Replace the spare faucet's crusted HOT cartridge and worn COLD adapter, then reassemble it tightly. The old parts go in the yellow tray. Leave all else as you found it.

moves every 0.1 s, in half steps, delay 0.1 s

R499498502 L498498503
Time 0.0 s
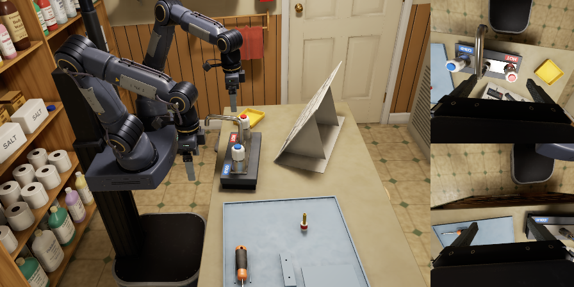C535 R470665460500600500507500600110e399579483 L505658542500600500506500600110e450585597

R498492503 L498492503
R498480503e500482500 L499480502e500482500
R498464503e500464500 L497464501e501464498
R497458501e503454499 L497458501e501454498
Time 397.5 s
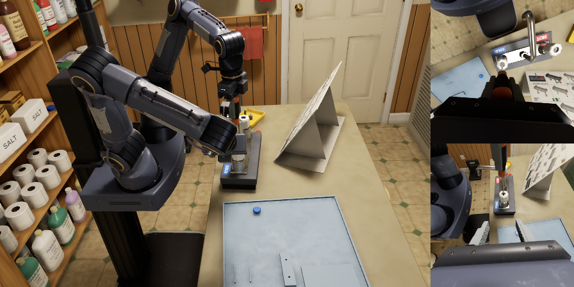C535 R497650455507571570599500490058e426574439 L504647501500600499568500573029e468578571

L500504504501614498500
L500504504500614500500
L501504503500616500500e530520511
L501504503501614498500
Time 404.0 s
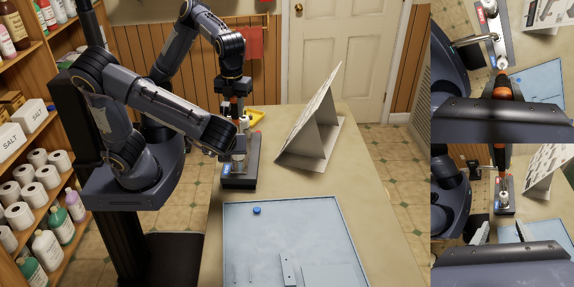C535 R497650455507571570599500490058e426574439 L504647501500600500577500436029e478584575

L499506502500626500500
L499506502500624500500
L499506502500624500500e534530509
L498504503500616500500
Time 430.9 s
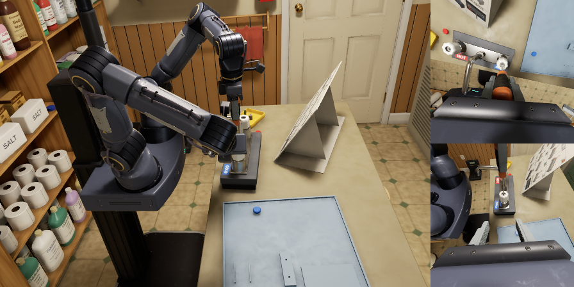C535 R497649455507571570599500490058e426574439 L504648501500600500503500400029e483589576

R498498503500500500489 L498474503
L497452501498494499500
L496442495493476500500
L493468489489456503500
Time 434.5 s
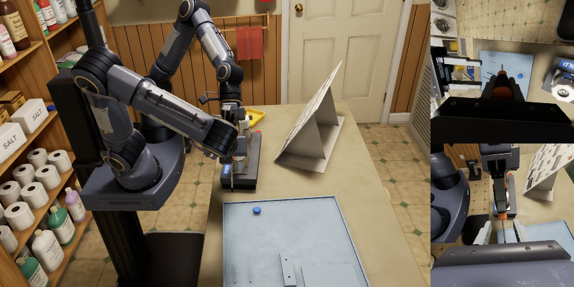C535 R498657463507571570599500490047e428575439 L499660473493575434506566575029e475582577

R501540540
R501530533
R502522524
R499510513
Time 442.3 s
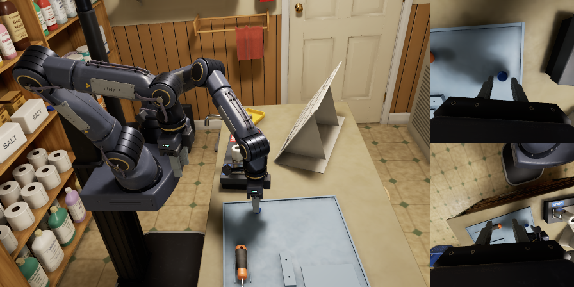C535 R462645438501600500519500598042e385575451 L515708458500600500517500599038e484617522

R482500522502480501500
hold
hold
R498498503500500500500
L496500502
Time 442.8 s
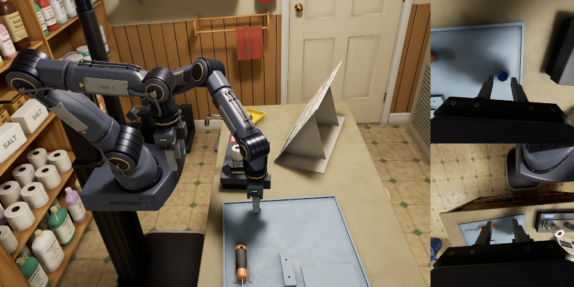C535 R460645441500600501510499599042e383576451 L515709458500600500517500599038e484617522

L498510503
R499498502 L498520503
L500524504
L498520503
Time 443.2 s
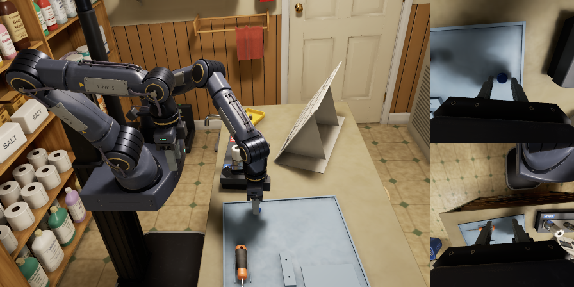C535 R460645440500600501510499599042e383576451 L515712458500600500517500599038e485619522

L498512503
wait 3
L499498502500500500462
hold
hold
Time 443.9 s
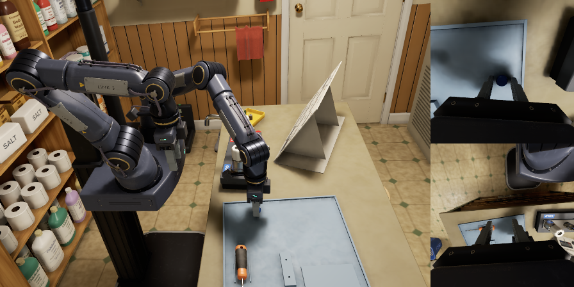C535 R460645440500600501510499599042e383576451 L515714458500600500517500599038e485620521

hold
hold
hold
hold
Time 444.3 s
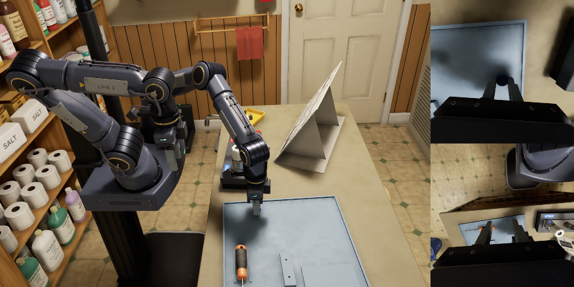C535 R460645440500600501510499599042e383576451 L515714458500600500517500599024e485620521

hold
L497472505
L495442511
L493414524
L489404542
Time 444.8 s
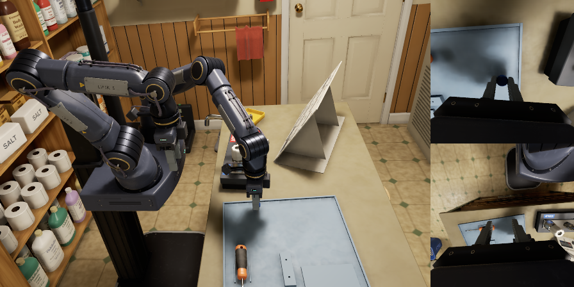C535 R460645440500600501510499599042e383576451 L515704460500600500517500599024e484612525

L484404558
L482410569
L480418579
L478426587
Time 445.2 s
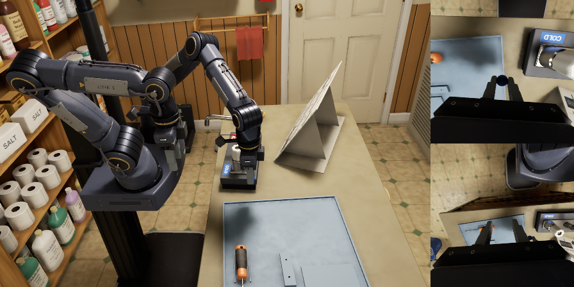C535 R460645441500600501510499599042e383576451 L511686473500600500517500599024e480596538

L476434593e478436587
L474444597e477444589
L474460597
L476476590
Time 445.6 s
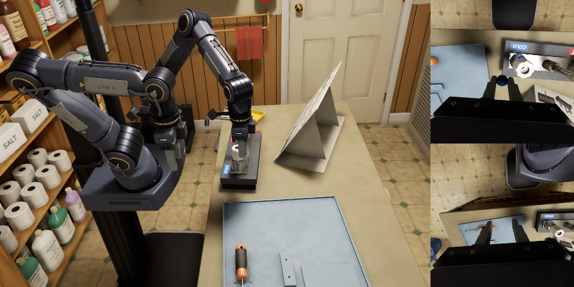C535 R460645441500600501510499599042e383576451 L506674492500600500517500599024e474583556

L482500564
L490516536
L496518514
hold
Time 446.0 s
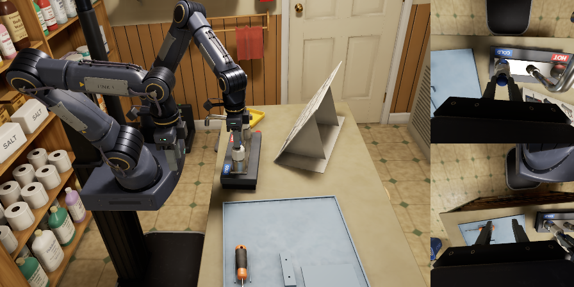C535 R460645441500600501510499599042e383576451 L504676501500600500517500599024e472581562

hold
hold
L497500501
L498502499
L497506501
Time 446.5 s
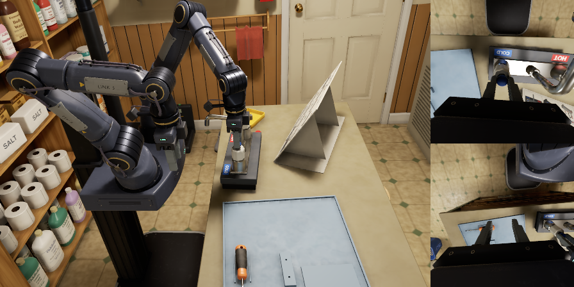C535 R460645441500600501510499599042e383576451 L504677501500600500517500599024e473581562

L499510502
L499512502
L499510502
L499512502
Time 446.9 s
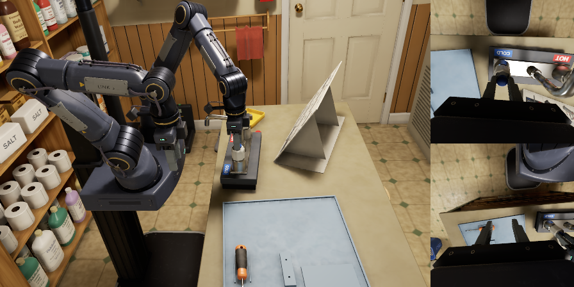C535 R460645441500600501510499599042e383576451 L504679501500600500517500599024e473582561

L499512502
L499516502
L499522502
L499526502
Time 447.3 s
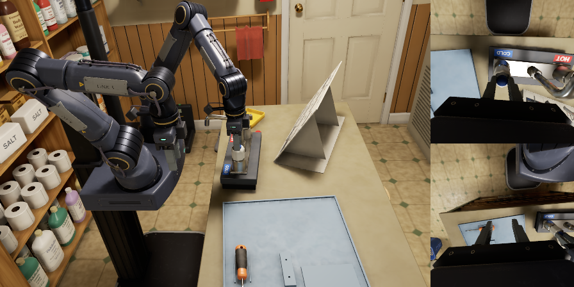C535 R460645441501600501510499599042e383576451 L504679501500600500517500599024e474582561

L499528502
L500500500
hold
hold
hold
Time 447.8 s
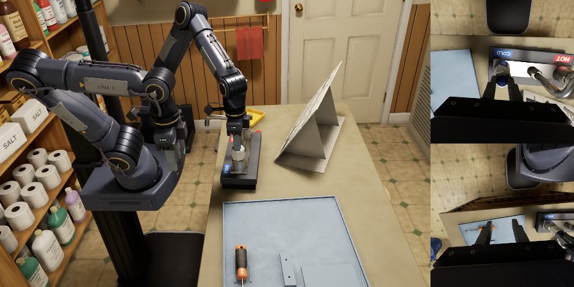C535 R460645441500600501510499599042e383576451 L504679501500600500517500599024e473582561

hold
hold
L499498502
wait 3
L499500502500500500513
hold
hold
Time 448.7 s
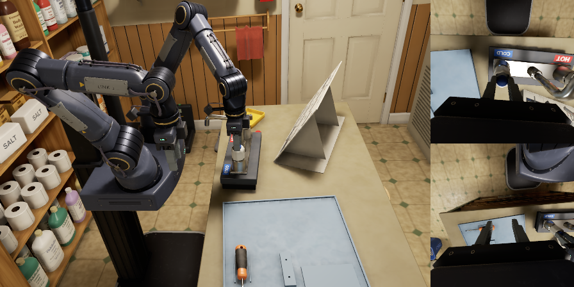C535 R460645441500600501510499599042e383576451 L504679501500600500517500599024e473582561

hold
L497496501
L499476502
L500450504
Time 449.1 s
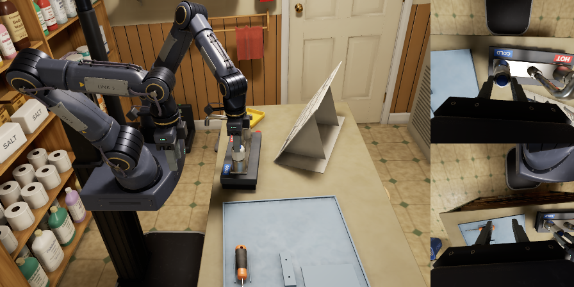C535 R460645441500600501510499599042e383576451 L504679501500600500517500599037e473581562

L503424518
L508412537
L518418563
L525436583
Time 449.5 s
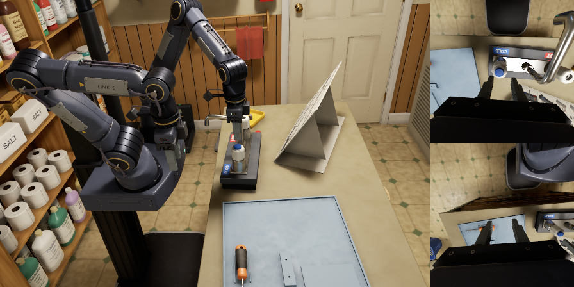C535 R460645440500600501510499599042e383576451 L506664505500600500517500599037e467577570

L530460598
L532478606
L534496607
L534510607
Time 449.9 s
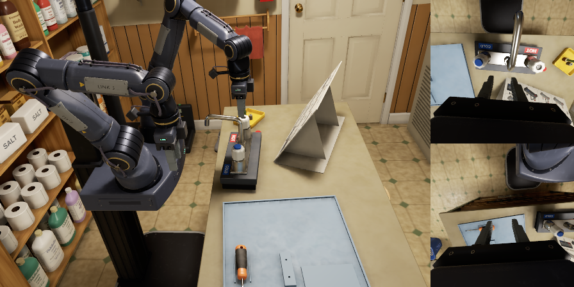C535 R460645441500600501510499599042e383576451 L512656525500600500517500599037e462575583

L534520602
L532530601
L530542598
L528550592
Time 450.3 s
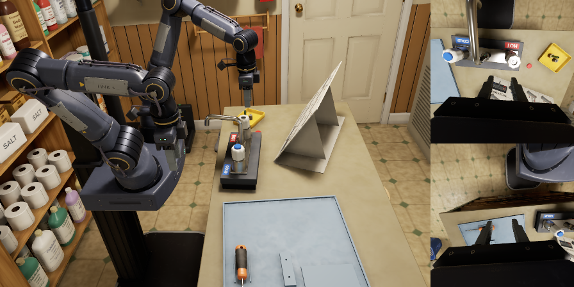C535 R460645441500600501510499599042e383576451 L519661546500600500517500599037e460575590

L527560587
L526570581
L522576572
L518584567
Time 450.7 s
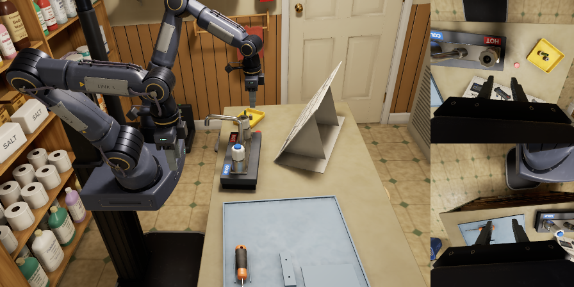C535 R460645441500600501510499599042e383576451 L525674563499600500517500599037e464578594

L515592556
L514600546
L509600531
L504600521
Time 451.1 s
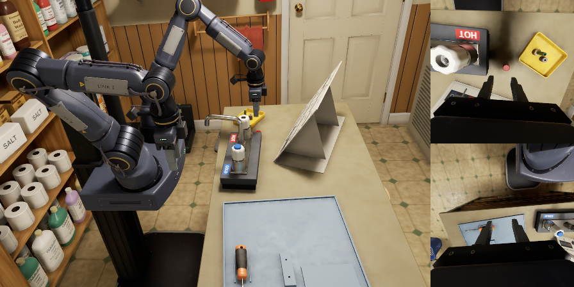C535 R460645441501600501510499599042e383576451 L528694574499600500517500599037e475585595

L500584512
L500560504499500497500
L499532502
hold
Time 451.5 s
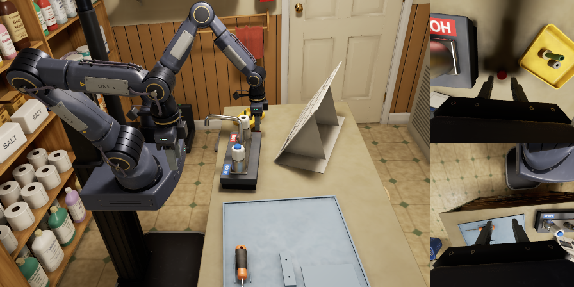C535 R460645441500600501510499599042e383576451 L529710576500600500517500599037e482591595

hold
hold
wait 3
L501498498
hold
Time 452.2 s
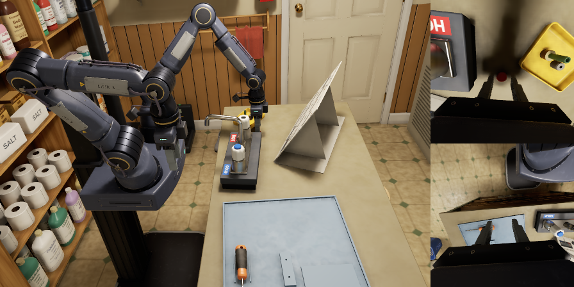C535 R460645441500600501510499599042e383576451 L529710576500600500517500599037e482591595

L498500499
hold
hold
L497510501
L498520499
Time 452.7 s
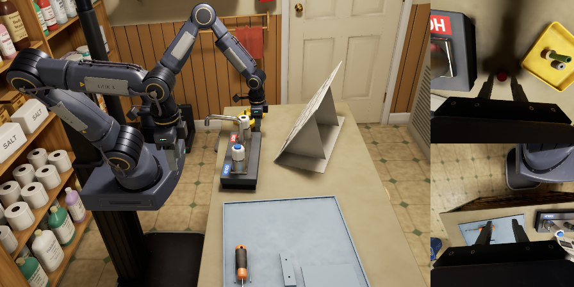C535 R460645441500600501510499599042e383576451 L529711576500600500517500599037e483592594

L498524499
L497520501e512514503
L497512501e509510505
hold
